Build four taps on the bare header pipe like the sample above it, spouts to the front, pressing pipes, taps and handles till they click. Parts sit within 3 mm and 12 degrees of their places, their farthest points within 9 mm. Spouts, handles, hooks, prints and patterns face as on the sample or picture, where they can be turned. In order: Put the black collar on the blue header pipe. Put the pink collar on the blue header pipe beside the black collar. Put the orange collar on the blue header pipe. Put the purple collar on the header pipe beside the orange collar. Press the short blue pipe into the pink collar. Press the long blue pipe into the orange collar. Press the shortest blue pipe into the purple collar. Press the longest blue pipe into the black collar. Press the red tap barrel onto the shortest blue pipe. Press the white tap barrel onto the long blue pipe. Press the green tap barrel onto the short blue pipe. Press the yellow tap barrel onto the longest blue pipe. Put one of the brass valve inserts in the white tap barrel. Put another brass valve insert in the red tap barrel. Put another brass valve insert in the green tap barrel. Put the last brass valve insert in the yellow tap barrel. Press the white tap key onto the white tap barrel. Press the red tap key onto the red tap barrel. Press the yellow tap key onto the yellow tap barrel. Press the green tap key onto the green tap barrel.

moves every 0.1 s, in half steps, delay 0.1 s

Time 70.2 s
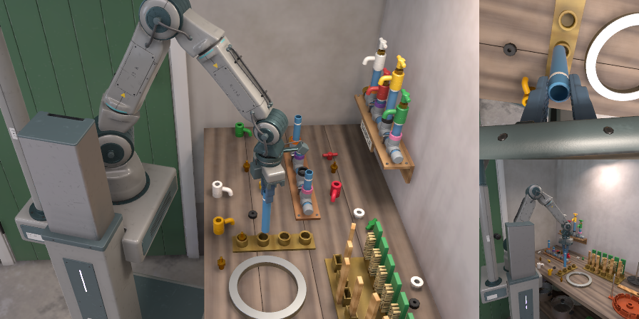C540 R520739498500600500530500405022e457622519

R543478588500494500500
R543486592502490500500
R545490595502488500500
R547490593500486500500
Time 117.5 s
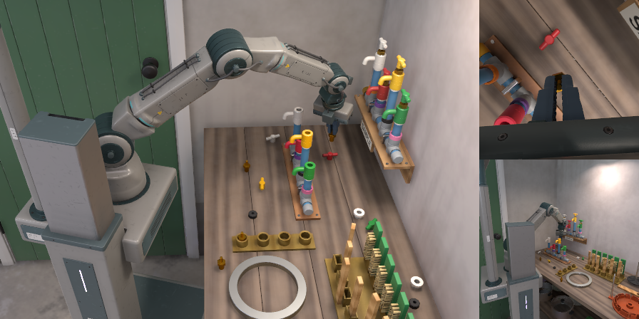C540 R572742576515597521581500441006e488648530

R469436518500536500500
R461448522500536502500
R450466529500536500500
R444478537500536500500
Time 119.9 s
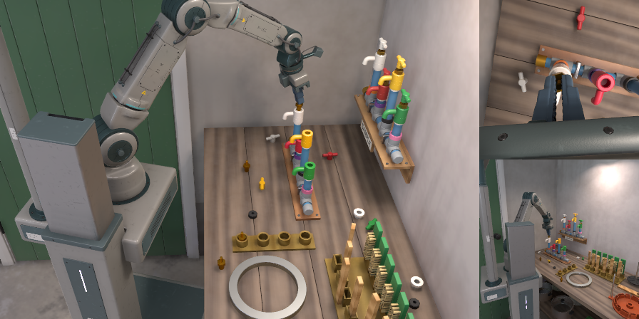C540 R547730593525596510537500407006e466633546

R500536500
R500542500
R500546500
R502544500
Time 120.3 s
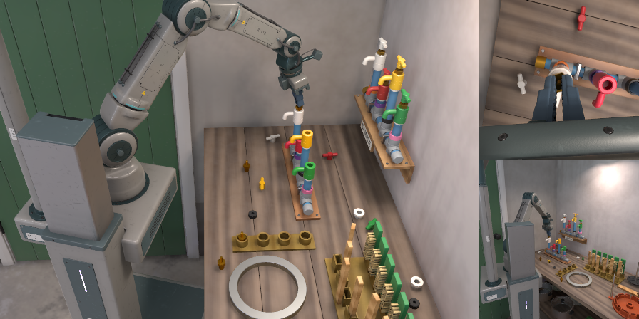C540 R547733593526596510537500407006e467634546

R500542500
hold
hold
R498520500
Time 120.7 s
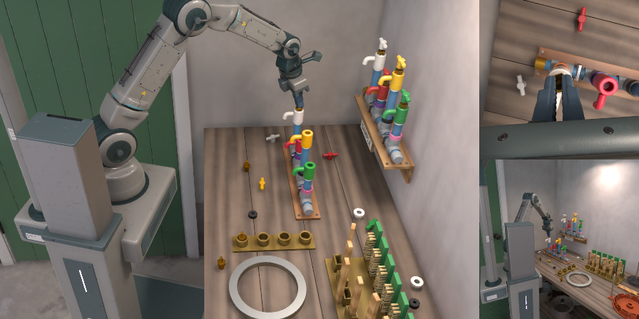C540 R547733593526596511536500407006e467634546

R498504500
R498500500
R496500500500500504514
hold
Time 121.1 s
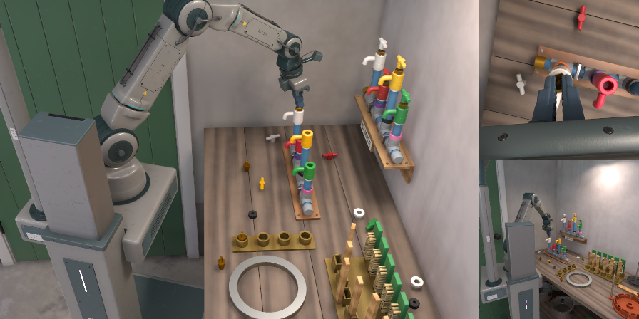C540 R547733593525596510536500407006e467634546

hold
hold
R502496500
R502486500
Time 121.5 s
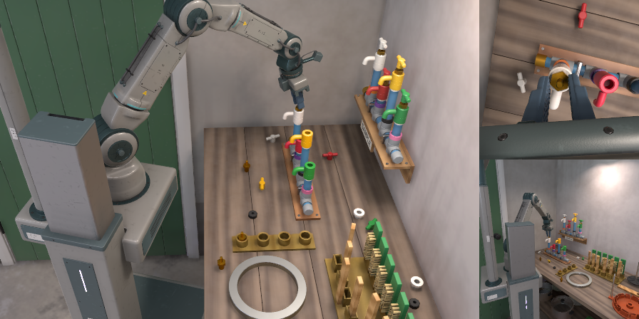C540 R547733593524597510536501407020e467634546

R498474498
R488474493
R475486489
R453512481498502504500
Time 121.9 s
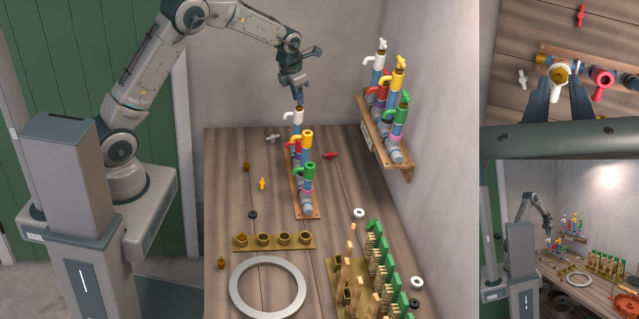C540 R545729592524597510536501407020e465632545

R433536472496502508506
R424554466495502510500e485486487
R424566462495504512500
R428574460495504514500
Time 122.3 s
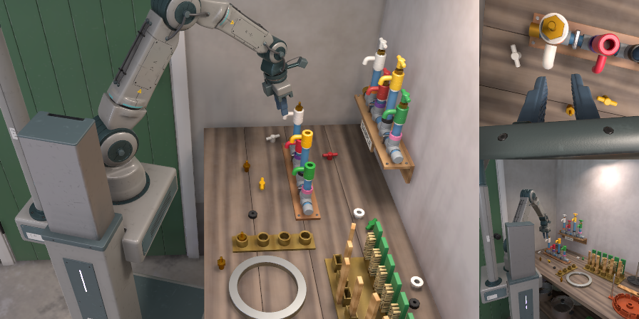C540 R531737586519598507535500406026e461629542

R432580462493502516500
R434582464493502516500
R436582464495504516500
R440580467495504514500
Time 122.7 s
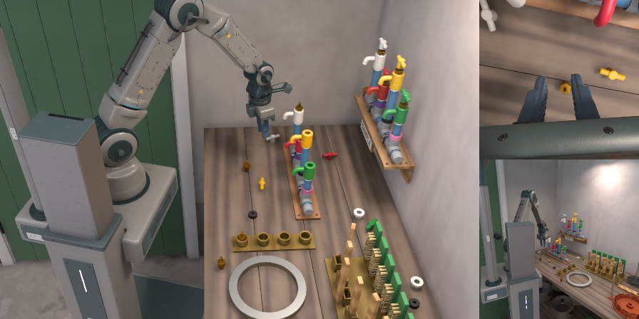C540 R515756577507600502532500405026e463631544

R447576471495502512500
R461558482498500508500
R477538489500500504500
R490518493500502502500
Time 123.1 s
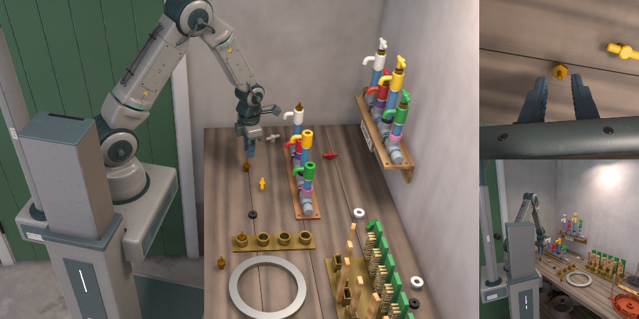C540 R506768573501600500531500405026e467634546

hold
hold
hold
R498512502
R496526502
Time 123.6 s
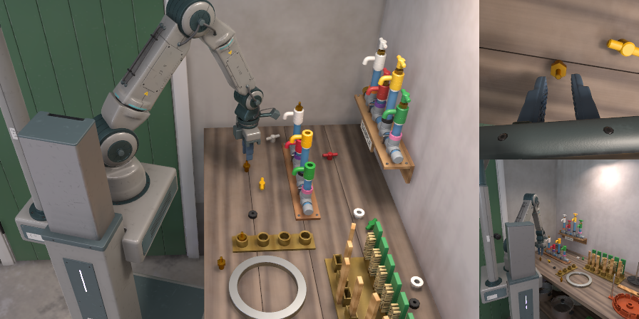C540 R506770572500600500530500405026e469635547

R496534500
R498532500
R500526500
R500518500
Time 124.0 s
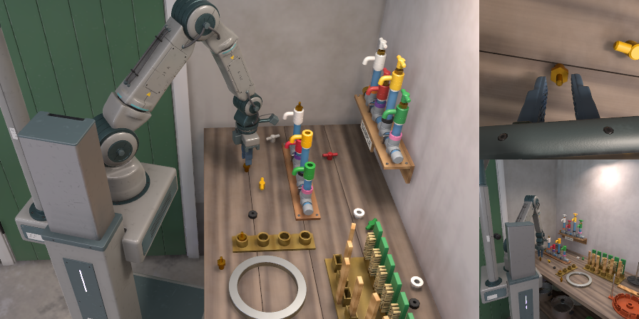C540 R505776572500600500530500405026e472639549

hold
R500502500
R500500500500498500474
hold
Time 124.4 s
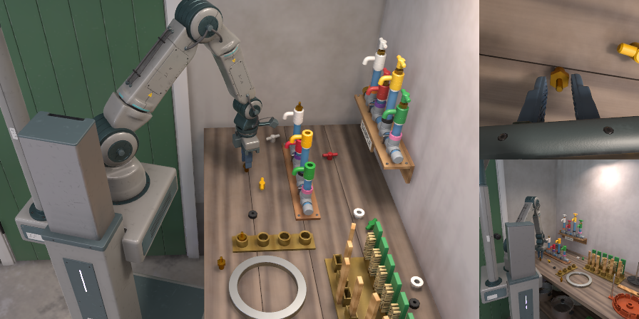C540 R505779572500600500531500405021e473641550

hold
hold
hold
hold
R502486500
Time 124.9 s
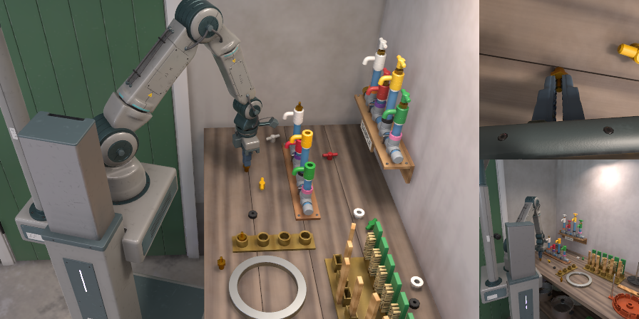C540 R505779572500600500531500405006e473641550

R508468500
R530448502500502500500
R550434503
R562422501500502500500
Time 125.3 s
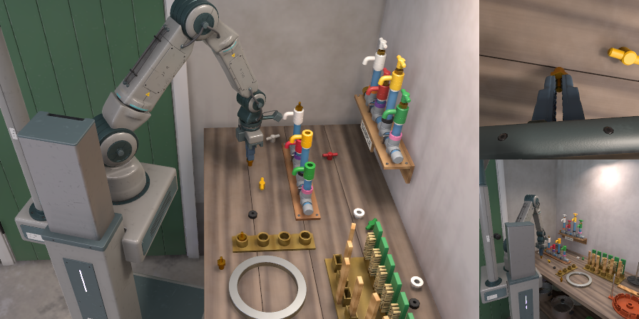C540 R509771572500600500531500405006e471638548

R562414499500504500500
R560412499500506500500
R564414497500506500500
R572424498500506500500
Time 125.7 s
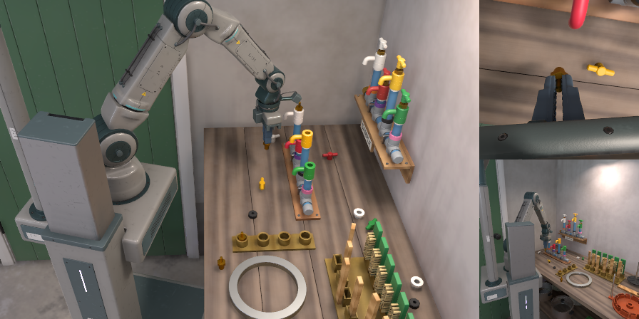C540 R522752572500600500528500404006e468633542

R580434498500506500500
R588454501498506500500e536524494
R586470503500504500500e544534498
R568488502
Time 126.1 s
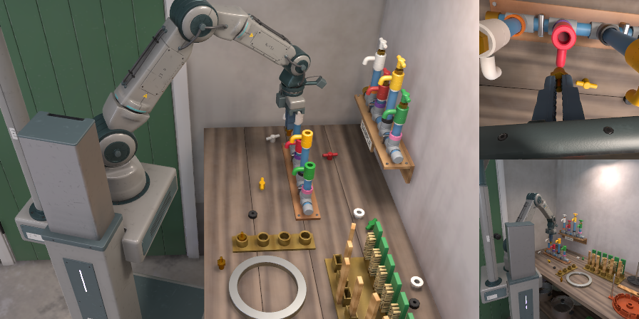C540 R540740572500600500524500403006e471634539

R542498500500502498500
R520502499
R506500500
hold
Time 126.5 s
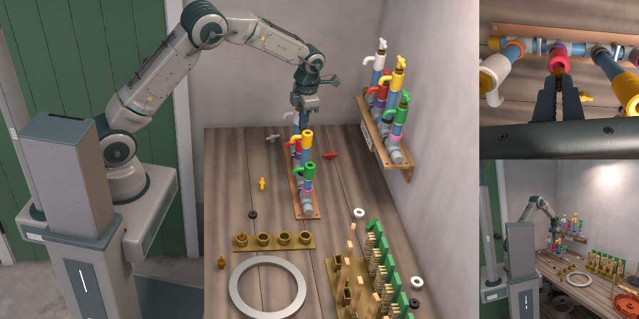C540 R548739572500600500522500403006e477640540

hold
hold
R500510500
R498522502500498500500
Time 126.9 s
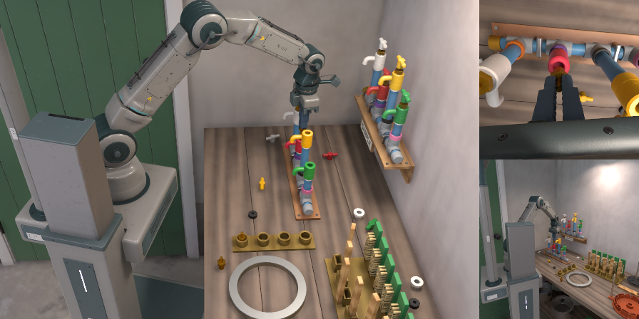C540 R548740572500600500523500403006e477640540

R498526502
R500522502
R500520500
R500522500
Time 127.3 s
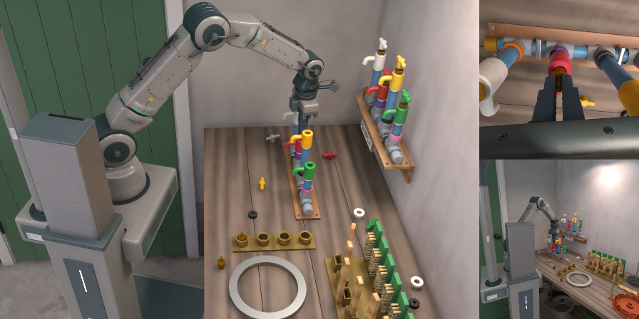C540 R548744573500600500523500403006e479641541

R500526500
R500536500500500502500
R500538500
R500534500
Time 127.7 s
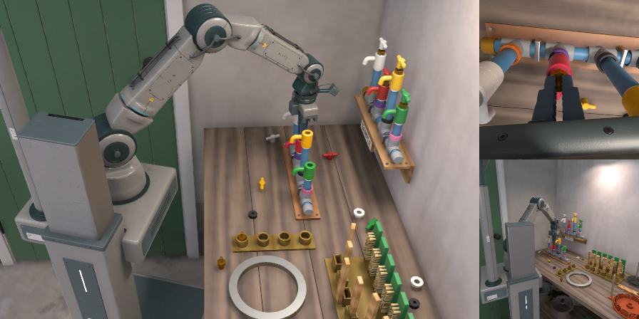C540 R548748572500600500523500403006e480642541

R500534500
R500540500
R500542500
hold
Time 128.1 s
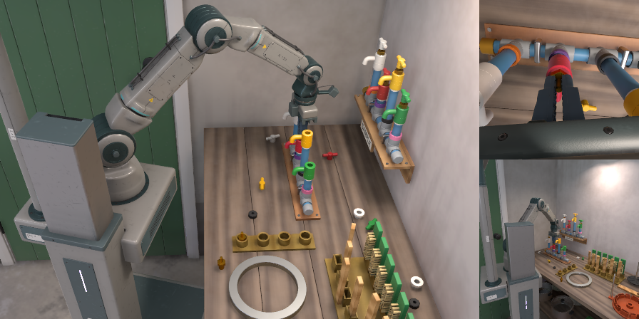C540 R548748572501600501523500403006e480643542

hold
R500522500
R500506500
R500502500
R498502500500500502514
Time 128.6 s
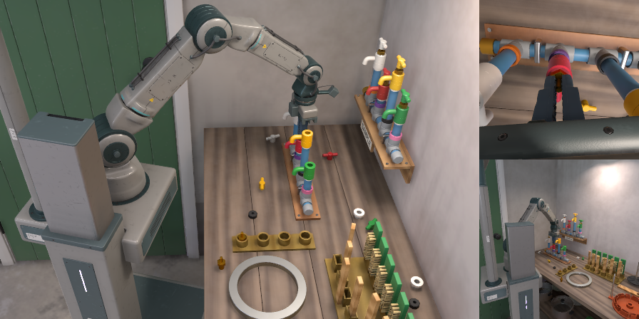C540 R548748572501600500523500403006e480643542

hold
R500500500
hold
R500496500
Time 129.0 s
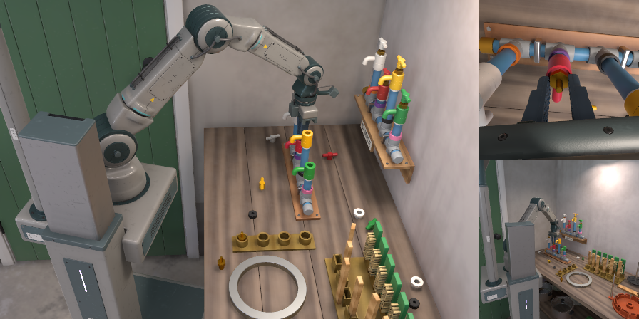C540 R548748572500600500523500403020e480643542

R500484500
R498466500
R496438496
R491416489
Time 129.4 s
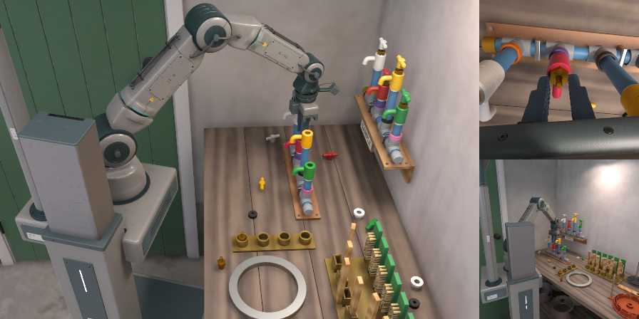C540 R548745572500600500523500403020e479642541

R477414473
R462432454500498500506
R445466435
R436496424500498500500
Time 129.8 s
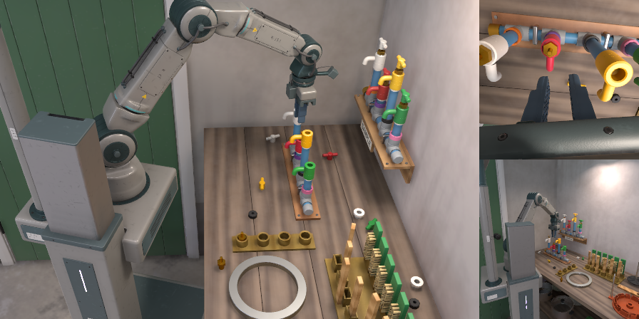C540 R543728567500600501524501403026e470632536

R432516416498498500500
R437524412498496502500
R443528409
R451528405500498500500
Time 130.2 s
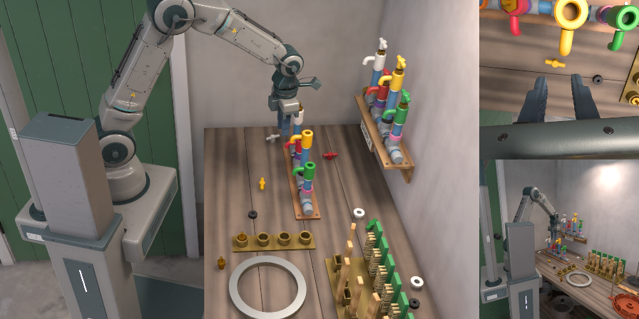C540 R529730550500600500526500403026e458624527

R459530402500498500500
R463534402
R465544406500498502500e500496464
R465552412500496500500
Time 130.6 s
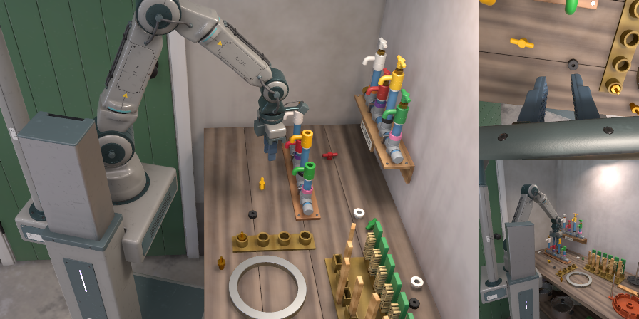C540 R519738526500600501527500404026e454620518

R463560414
R460564420498498500500
R460568422498498500500
R460568424500498500500
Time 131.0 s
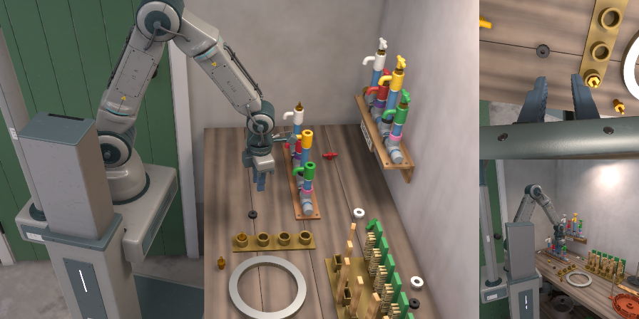C540 R510751509500600500529500404026e458622512

R462568428500498500500
R466564434
R475550451
R486532471
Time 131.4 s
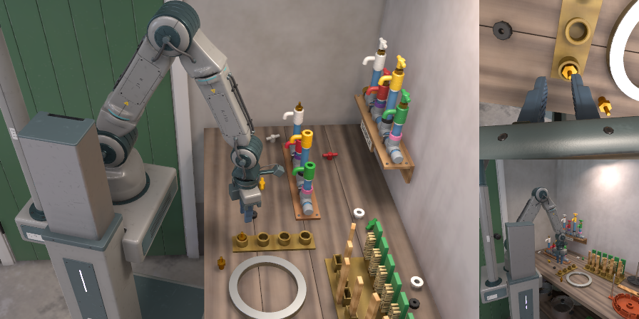C540 R503764495500600501530500405026e465626504

R495516488500498500500
hold
R500500500
hold
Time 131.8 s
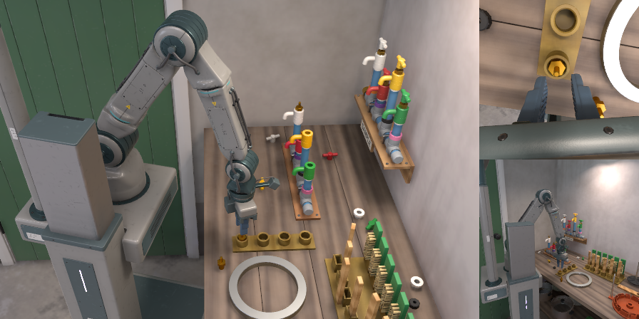C540 R501768491500600501531501405026e467629501

R500502502
R502512504
R502524506
R502532504
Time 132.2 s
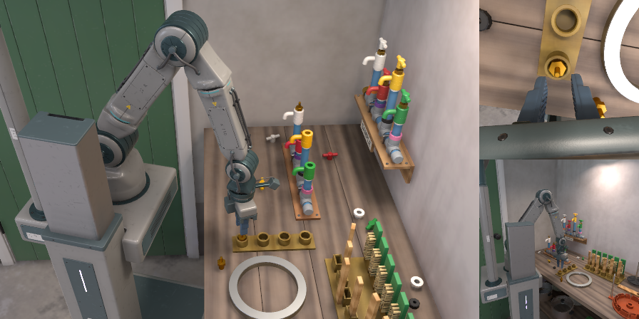C540 R501770492500600501531500405026e470630501

R500534502
R500526502
R500516500
R500508500
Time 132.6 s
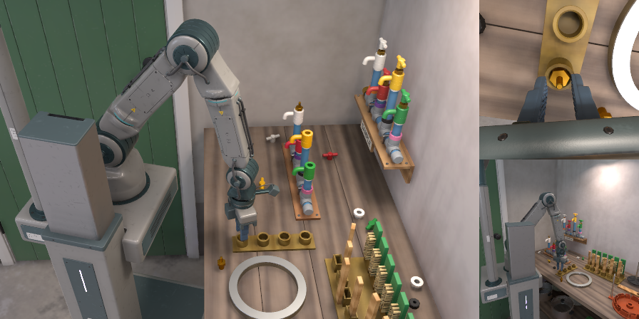C540 R501776492500600501531500405026e475634499

hold
hold
R500498500498500500474
hold
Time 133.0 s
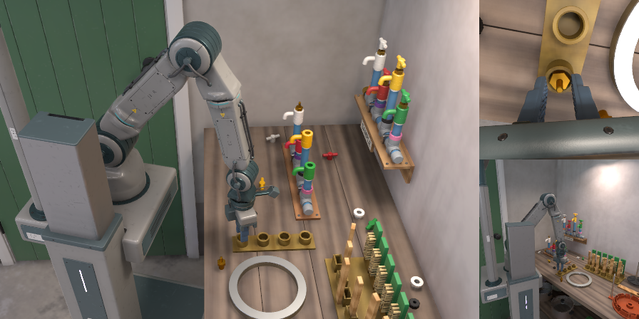C540 R501777492500600500531500405026e475634500

R500500500500500500500
hold
hold
hold
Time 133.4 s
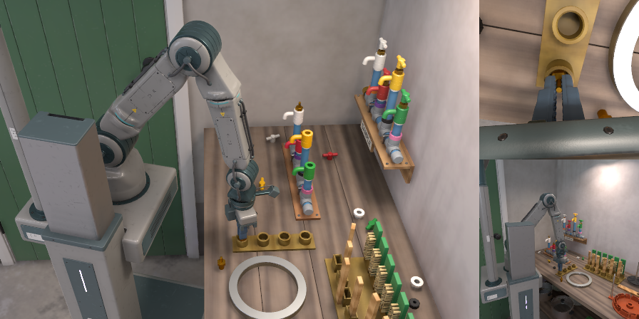C540 R501777492500600500531500405006e475634500

R500486502
R500470502
R504446504
R513430511
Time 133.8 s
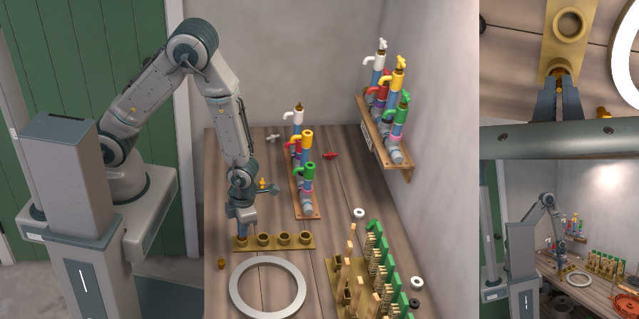C540 R501772492500600500531500405006e470630502

R531426526500498500500
R550430543500494500500
R561434553500488502500
R567438558500484502500
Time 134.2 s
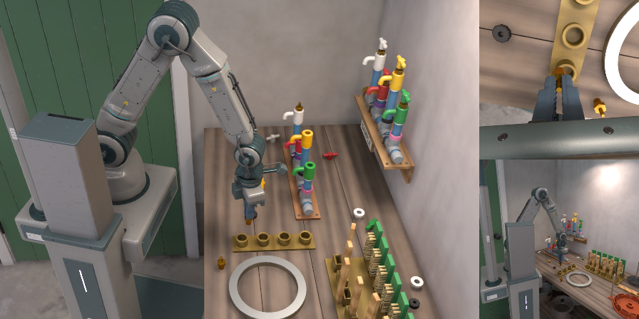C540 R509757499500600500534500406006e462624509

R571444558500480500500
R571448558500478498500
R573452560500480498500
R575454562500484500500
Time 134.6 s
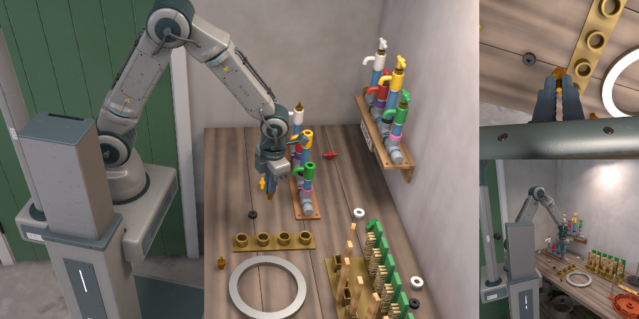C540 R522746510500600500546500411006e462624513

R575456562500490500500e527516514
R575458560
R571460558
R565466556
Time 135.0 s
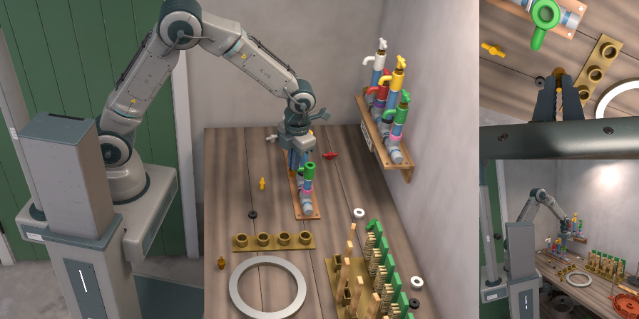C540 R539736523500600500553500415006e467627516

R550480543
R533492526
R515498511
R504500504
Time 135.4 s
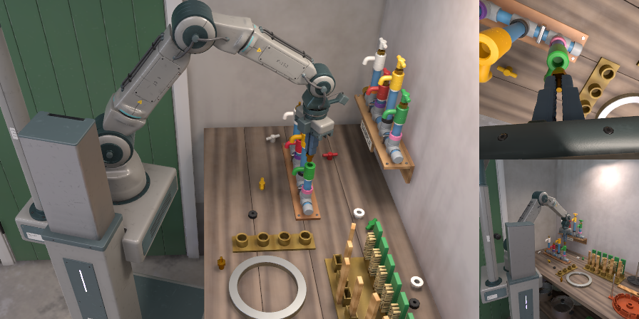C540 R550732532500600500553500415006e473632520

hold
hold
R500510502
R500522502
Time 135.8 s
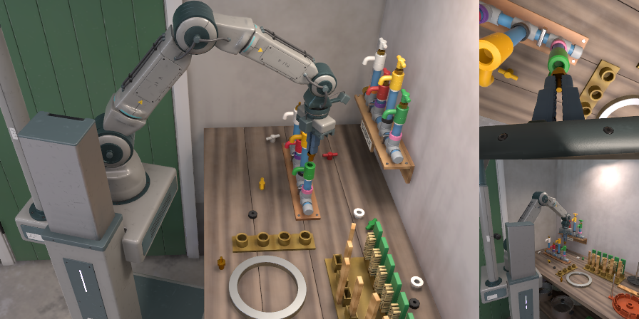C540 R550732532500600500553500415006e474632520

R500526502
R500522500
R500520500
R500522500
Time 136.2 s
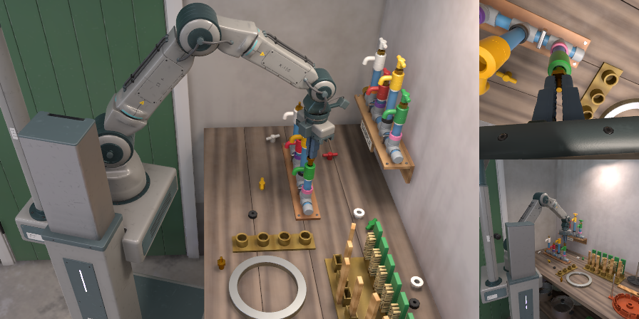C540 R550737533500600500553500415006e475633521

R500522500
R500528500
R500532500
R500536500
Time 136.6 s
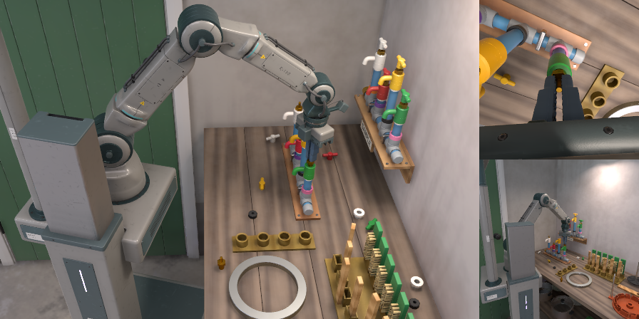C540 R550740533500600500553500415006e477635521

R500536500
R500540502
R500542502
hold
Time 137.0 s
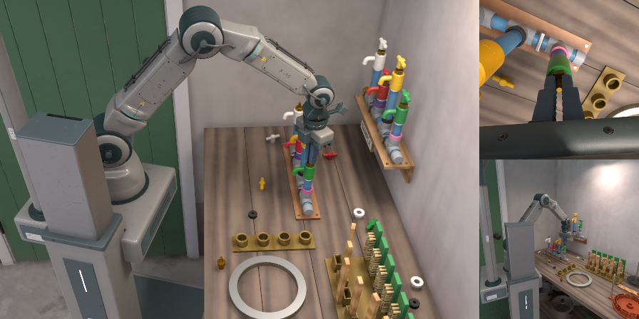C540 R551741533501600500553499415006e478635521

hold
R498522500
R498504500
R498500500
